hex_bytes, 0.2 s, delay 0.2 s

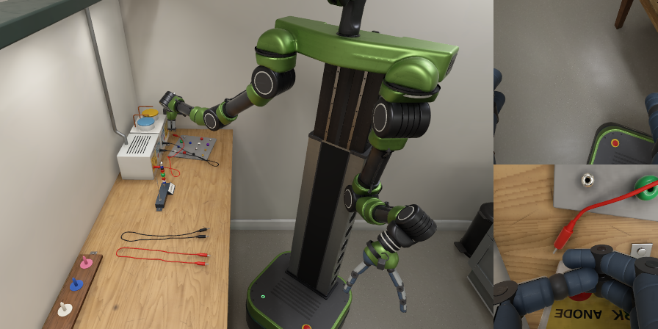R -390 908 1605, -7 99 8, 5 8 -100, 0, tips 0 8 119, 12 -1 129, -12 -1 129. L 376 808 525, -10 85 -52, -88 16 44, 126, tips 0 75 145, 12 -74 147, -12 -74 147. Base. Camera 961, 2 58 82, 100 -3 0

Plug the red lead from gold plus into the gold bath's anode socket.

800800800800800800FFF800800800800800800800800800800800800800800800000800800800800800800800800800800800800
